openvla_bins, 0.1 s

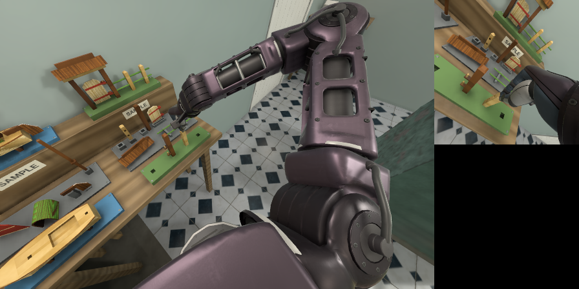R -124 -56 500, -1 59 81, -75 -54 38, 0, tips 12 34 104, 14 40 105, 6 36 58, -8 34 52, -18 33 47. Base. Camera 1286, 0 -59 -81

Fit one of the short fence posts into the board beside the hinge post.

128 130 130 128 128 128 0 128 128 128 128 128 128 128 128 128 128 128 128 128 128 128 128 128 128
